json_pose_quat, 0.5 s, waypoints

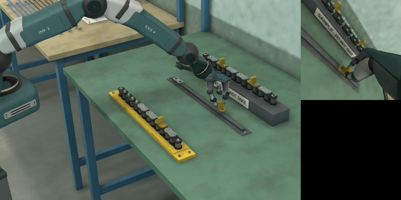R 662 -397 60, -6 -18 -98, 94 -33 0, 7, tips 15 32 124, 15 62 125, 7 45 63. Base. Camera -559 -1305 950, 60 62 -50, 70 -72 -5
{"arm": {"position": [0.662, -0.397, 0.060], "rotation": [0.057, 0.812, 0.575, -0.078], "gripper": 0.007, "thumb": [0.015, 0.032, 0.124], "index": [0.015, 0.062, 0.125], "middle": [0.007, 0.045, 0.063]}, "base": [0.000, 0.000, 0.000]}

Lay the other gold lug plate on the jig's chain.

{"arm": {"position": [0.602, -0.307, 0.077], "rotation": [0.057, 0.815, 0.572, -0.078], "gripper": 0.000, "thumb": [0.016, 0.040, 0.123], "index": [0.016, 0.056, 0.124]}, "base": [0.000, 0.000, 0.001]}
